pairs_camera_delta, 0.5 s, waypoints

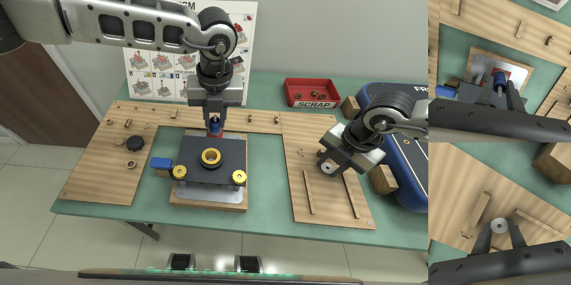R 307 66 505, 0 57 82, 59 66 -46, 32. L 2 -52 470, 0 57 82, 100 0 0, 25. Base. Head 2 55. Camera 467, 0 -57 -82

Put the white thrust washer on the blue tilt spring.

R: rotation rx=+0.1 ry=+0.0 rz=+0.0 grip=-10 | L: position x=+0 y=+1 z=+2 grip=+13 | base forward=+0 left=+0 turn_left=+0.0 | head pan=+0.1 tilt=-0.1
